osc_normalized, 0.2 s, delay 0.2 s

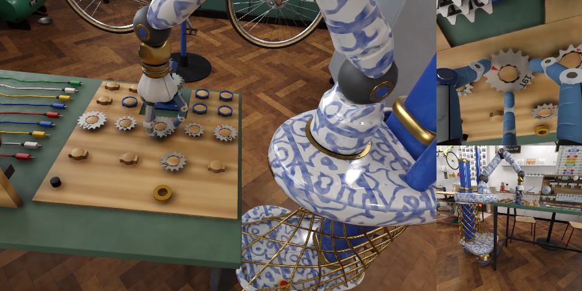R 495 -103 893, 0 1 -100, -59 81 0, 62, tips 0 -37 146, 34 20 146, -35 20 146. Base. Camera 460 484 1401, -15 -69 -71, -99 13 8

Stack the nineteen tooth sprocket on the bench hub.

[-0.002, -0.016, 0.170, -0.002, 0.003, -0.097, 0.33, 0.000, 0.000, 0.000, 0.000, 0.000, 0.000, 0.000, 0.000, 0.000, 0.000, 0.000, 0.000]
